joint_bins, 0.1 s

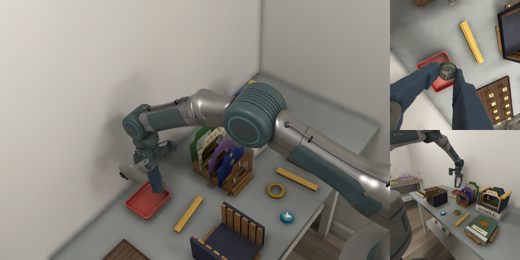R joints -20 64 60 6 63 -45, 669 262 100, -15 5 -99, -88 46 15, 33. Torso joints 252. Base. Camera -78 592 1159, 58 -38 -72, -61 -79 -8

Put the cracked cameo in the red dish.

127 135 121 128 129 129 77 128 128 128 128
